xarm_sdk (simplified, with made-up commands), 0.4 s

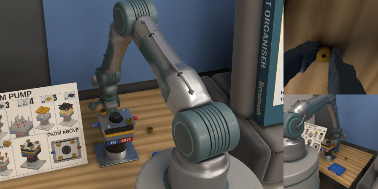R 609 123 13, 1 0 -100, 100 7 1, 22. Base. Camera -619 366 1086, 77 -24 -59, -26 -96 5
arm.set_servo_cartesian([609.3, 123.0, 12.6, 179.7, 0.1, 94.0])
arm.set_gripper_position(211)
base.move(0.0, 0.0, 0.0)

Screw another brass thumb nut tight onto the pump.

arm.set_servo_cartesian([609.1, 122.3, 54.6, 179.7, 0.2, 100.2])
arm.set_gripper_position(174)
base.move(-0.2, -0.1, 0.0)
